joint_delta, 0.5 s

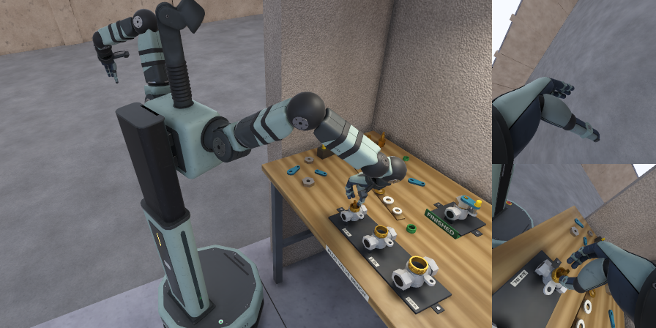R joints -10 130 123 88 -28 -67 -111, 295 -529 109, 0 0 -100, 35 94 0, 26, tips 13 20 104, 20 59 106, 5 58 105, -8 34 56. L joints 167 10 -115 111 -43 -23 -7, 75 628 304, 0 3 -100, -31 -95 -3, 81, tips 13 10 103, 18 -89 104, 3 -89 105, -11 -90 102. Torso joints 701. Base. Camera -441 -881 810, 52 62 -58, 73 -68 -7

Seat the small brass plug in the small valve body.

R497493465513489517472501t500500500i500500500m500500500r500500500
